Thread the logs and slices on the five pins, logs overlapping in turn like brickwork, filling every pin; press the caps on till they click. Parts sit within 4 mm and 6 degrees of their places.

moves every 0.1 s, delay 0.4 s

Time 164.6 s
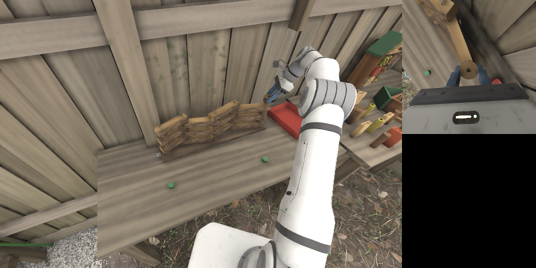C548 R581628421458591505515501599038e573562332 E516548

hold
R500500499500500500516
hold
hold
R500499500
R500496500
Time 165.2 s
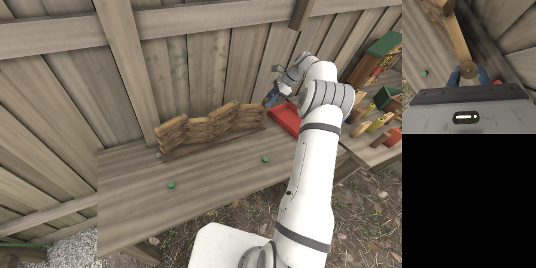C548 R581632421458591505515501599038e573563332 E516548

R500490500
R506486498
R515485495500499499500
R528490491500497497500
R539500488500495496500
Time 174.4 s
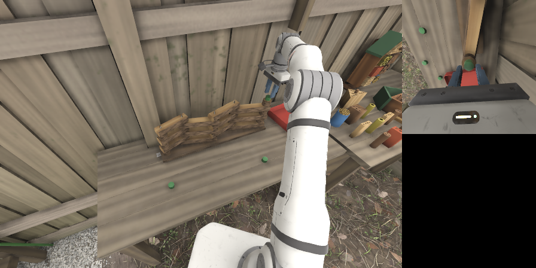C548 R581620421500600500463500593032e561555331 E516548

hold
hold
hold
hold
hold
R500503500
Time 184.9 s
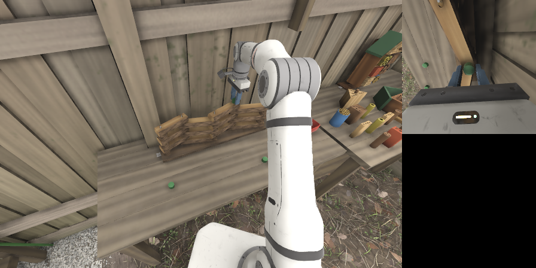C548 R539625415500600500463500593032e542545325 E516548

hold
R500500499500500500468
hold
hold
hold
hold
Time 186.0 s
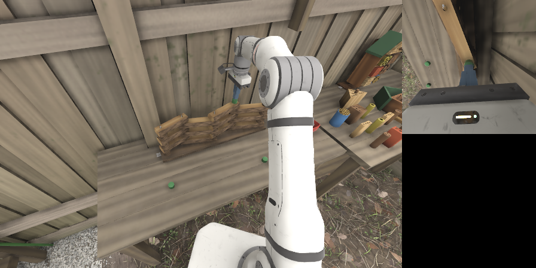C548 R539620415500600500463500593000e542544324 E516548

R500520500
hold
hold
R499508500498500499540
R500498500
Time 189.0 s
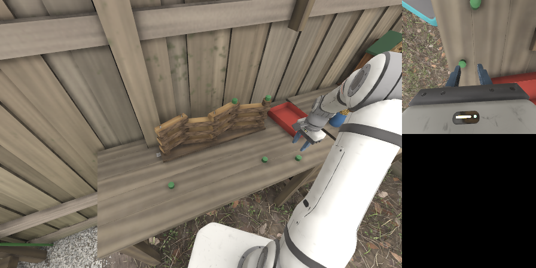C548 R613657368500600500463500593040e577537308 E516548

hold
R500507500
R500516500
R499527500
R499533500
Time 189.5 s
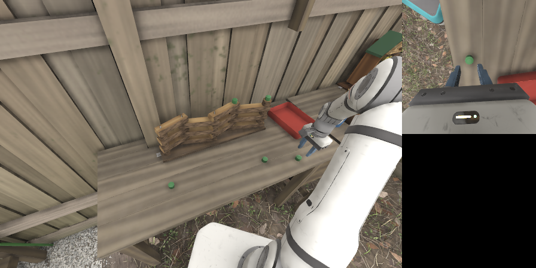C548 R618660365500600500463500593040e581539307 E516548

R500529500
R500520500
R500509500
hold
hold
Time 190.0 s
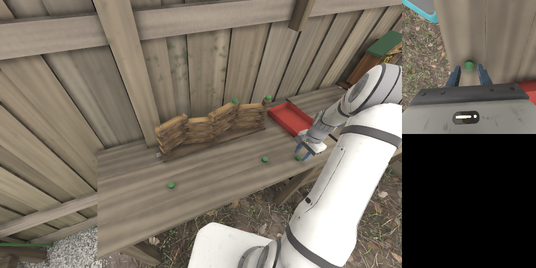C548 R618671365500600500463500593040e583543312 E516548

R500499500500500500473
hold
hold
hold
hold
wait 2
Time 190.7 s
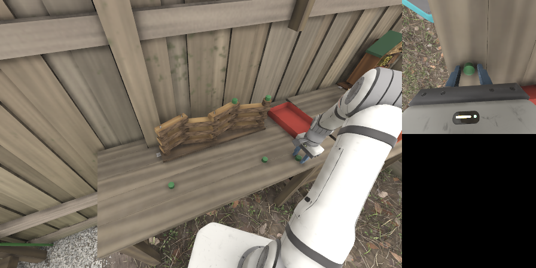C548 R618675365500600500463500593036e585546314 E516548

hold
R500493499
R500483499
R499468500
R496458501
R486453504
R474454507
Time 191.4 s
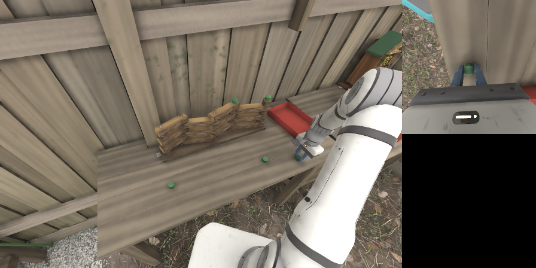C548 R618674365500600500463500593025e584546313 E516548

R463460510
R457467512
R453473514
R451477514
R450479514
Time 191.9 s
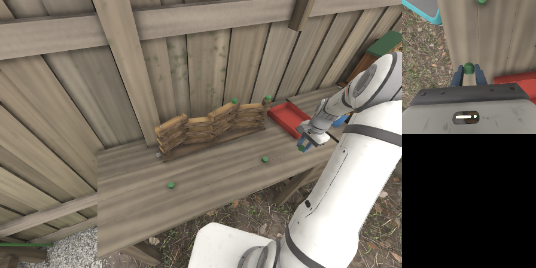C548 R613654367500600500463500593026e576535306 E516548

R449481514
R449482515
R449482515
R449482514
R449482514
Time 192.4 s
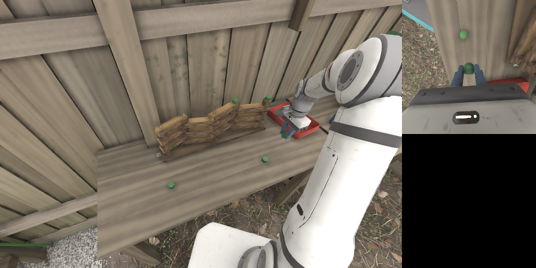C548 R589639374501600500463501593025e562528302 E516548

R449482515
R449482515
R449483515
R448484514
R448486514
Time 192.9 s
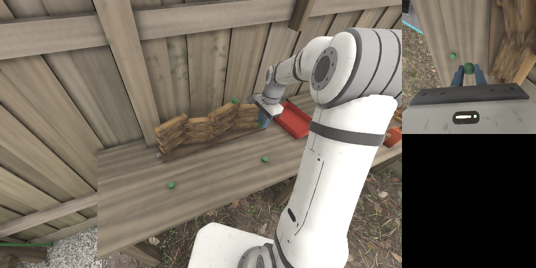C548 R562630381501600500463501593025e551526301 E516548

R448489515
R449493515
R453496513
R464500510
R477501506
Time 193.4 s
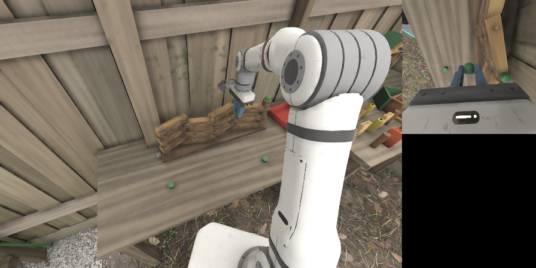C548 R535621389501600500463501593025e540527303 E516548

R490501503
hold
hold
hold
R500504500
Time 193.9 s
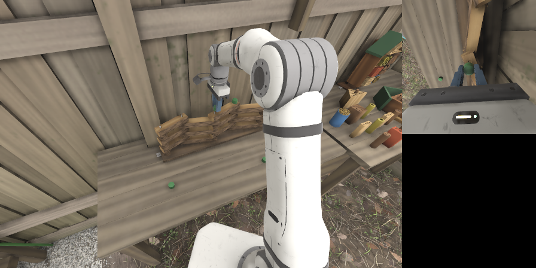C548 R515620395501600500463501593025e532532308 E516548

R500509500
R500511500
R500510500
R500508500
R500507500
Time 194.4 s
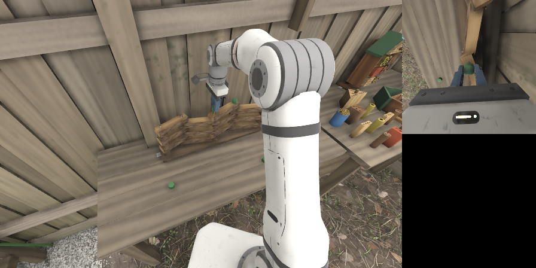C548 R514620395501600500463501593025e531532309 E516548

R500505500
hold
hold
R500502500500500500510
R500502499500500500508
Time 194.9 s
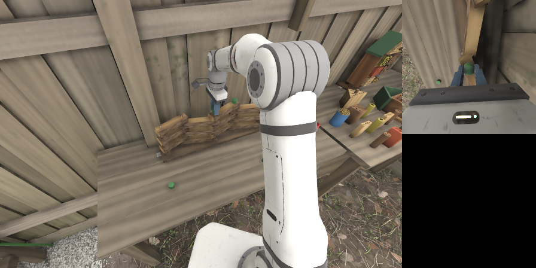C548 R514625395501600500463501593025e531533310 E516548

hold
hold
R500493500
R500482500
R500480500
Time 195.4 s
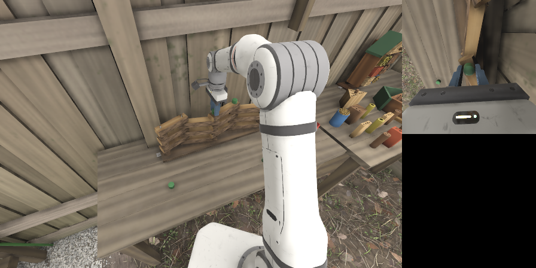C548 R514626395501600500463500593034e531533310 E516548

R500488500
hold
hold
hold
R500500499500500500468
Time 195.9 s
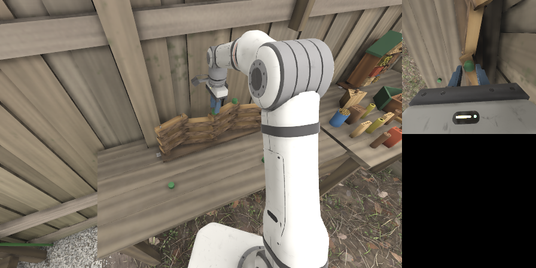C548 R514621395501600500463500593033e531532309 E516548

hold
hold
R500499500
hold
hold
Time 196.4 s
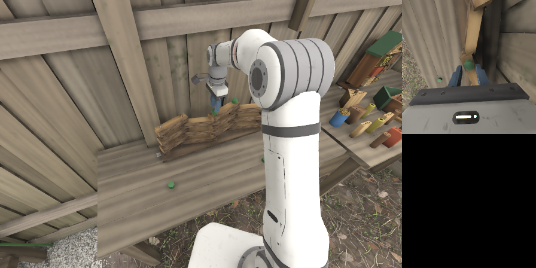C548 R514620395501600500463500593033e531532309 E516548

hold
hold
R500503500
R500508500
R500513500
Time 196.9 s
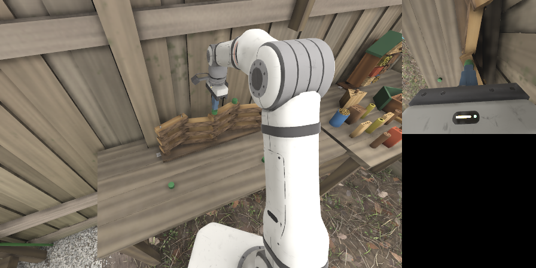C548 R514620395501600500463500593000e531532309 E516548

R500516500
R500519500
hold
R500519500498500500500
hold
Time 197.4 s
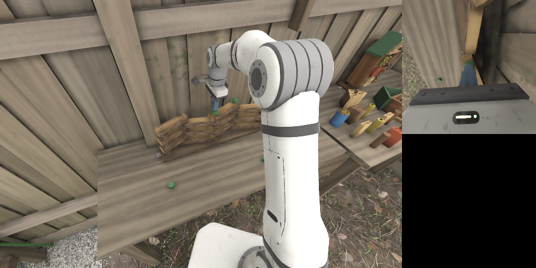C548 R514621395501600501463500593000e531532310 E516548

hold
R500507500498500500540
R500497500
R501490499
R503483496
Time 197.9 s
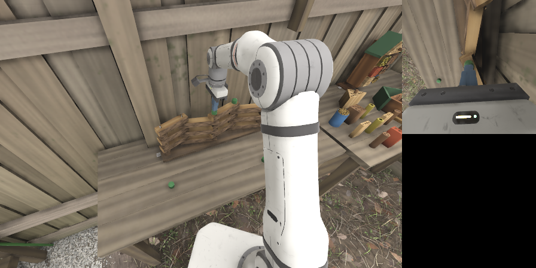C548 R514622396500600501463499593000e531532310 E516548

R511482493
R520487490
R531496485
R536507481
R539519480
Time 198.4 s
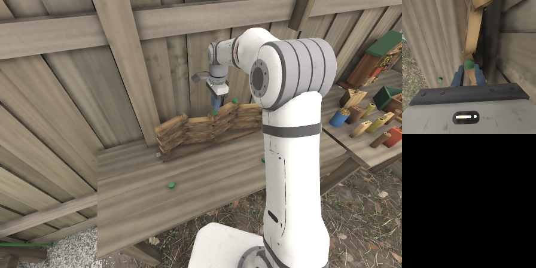C548 R514618395500600499463501593028e532531308 E516548

R541526479
R541530479
R539532479
R538534480
R538534481
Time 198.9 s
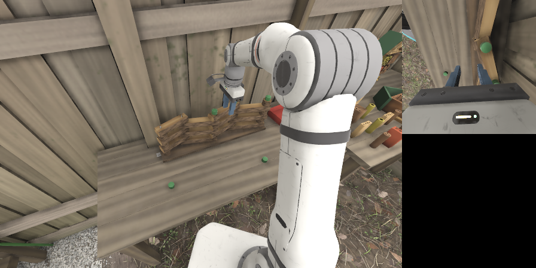C548 R529619387500600499463500593040e538526301 E516548

R538534481
R537534481
R537535481
R537534481
R536532482
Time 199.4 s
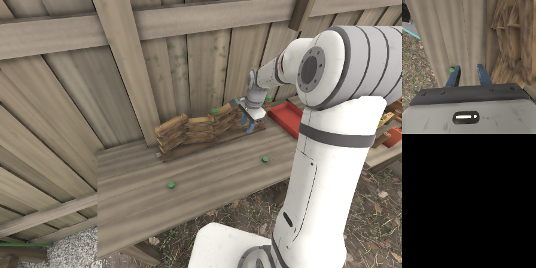C548 R550635376499600499463500593040e546525299 E516548

R533530483
R524522487
R515514492
R507506496
hold
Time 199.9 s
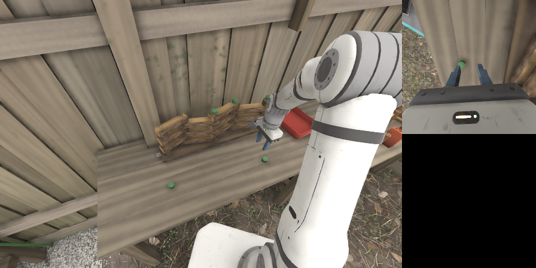C548 R569653367499600499463500593040e555528303 E516548

hold
hold
hold
R500507500
R500515500
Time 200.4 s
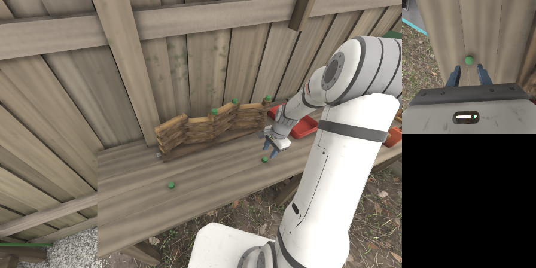C548 R576660363500600499463500593040e560530305 E516548

R500527500
R500532500
R500529499
R500520500
R500509500
hold
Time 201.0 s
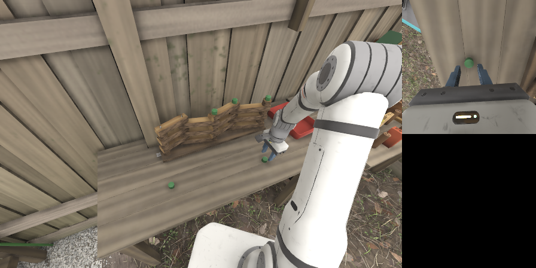C548 R576668363500600499463501593040e561533309 E516548

R500500500
hold
hold
hold
R500499500500500500473
hold
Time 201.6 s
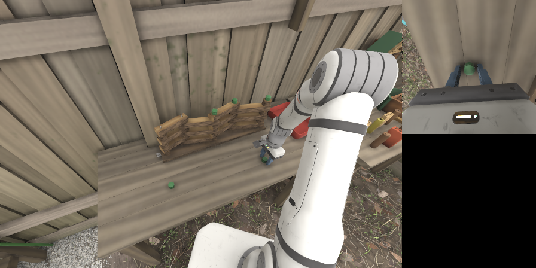C548 R576675363500600499463500593040e562538315 E516548

R500500500
hold
hold
hold
hold
hold
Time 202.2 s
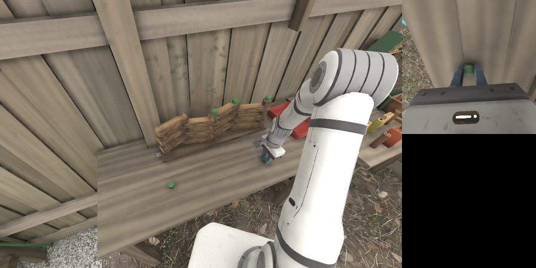C548 R576675363500600499463500593025e562538315 E516548

R500493500
R500484500
R499470500
R497459500
R488453503
R478454505
R467459508
R461464510
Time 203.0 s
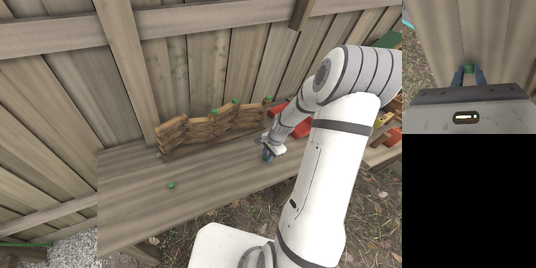C548 R576669363500600499463500593025e561534311 E516548

R457469512
R455473513
R453476513
R452478513
R451479513
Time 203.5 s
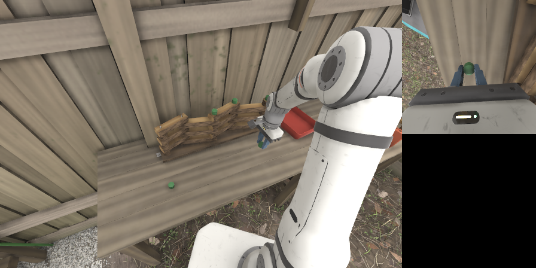C548 R564646366500600499463501593025e552525299 E516548

R451479513
R451479513
R451480513
R451482513
R450484513
